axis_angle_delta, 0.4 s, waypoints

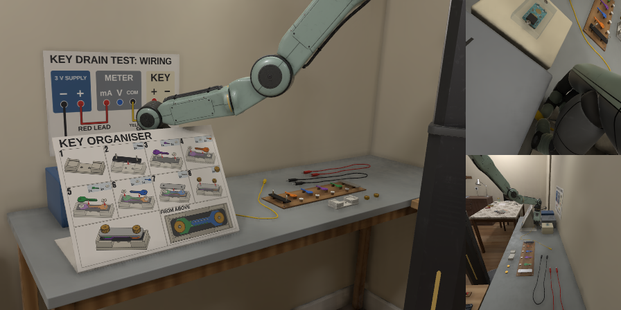R 590 115 832, 8 30 -95, -50 -81 -30, 0, tips 23 43 129, 25 65 131, 8 54 76, -13 52 67. Base. Camera -134 1056 1265, 47 -85 -23, -87 -49 3

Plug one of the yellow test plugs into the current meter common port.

position: -0.2 0.2 0.9; rotation: 0.12 -0.82 0.55 0.9; thumb: 0.4 2.2 -1.4; index: 0.4 -1.8 -1.1; middle: 0.0 0.0 -0.1; ring: 0.0 0.0 0.0
base: 0.0 0.0 0.0
